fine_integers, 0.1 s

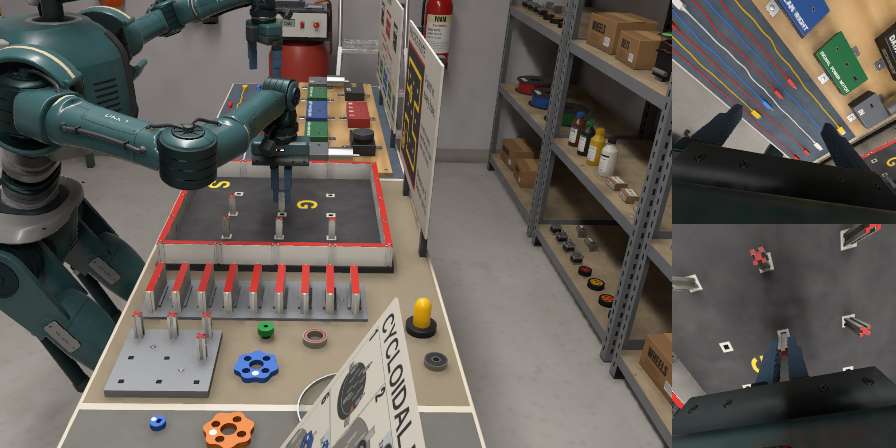R 458 -74 904, 1 0 -100, -100 1 -1, 11. L 386 438 1037, 0 0 -100, 57 -82 0, 110. Base. Camera 532 -1289 1448, 3 89 -45, 100 -2 3
45836,-7373,90447,-22110,22222,-15,1134,38636,43798,103743,-29929,-9463,17,11000,0,0,0

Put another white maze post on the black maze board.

45836,-7372,89947,-22106,22227,-13,34,38643,43783,103746,-29929,-9461,16,11000,-4,-3,0
